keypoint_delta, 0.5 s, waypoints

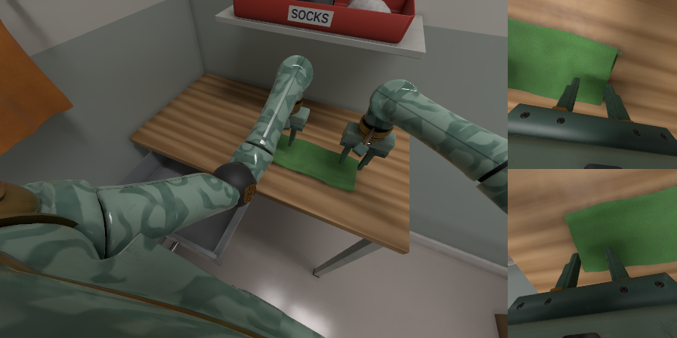R 285 449 344, 1 100 0, -90 1 43, 42. L 92 446 436, 0 100 0, -90 0 43, 43. Base. Head 26 54. Camera 1300, 0 81 58, 100 0 0

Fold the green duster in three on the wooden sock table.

R495534497498500499498500499 L503536499 B500500500
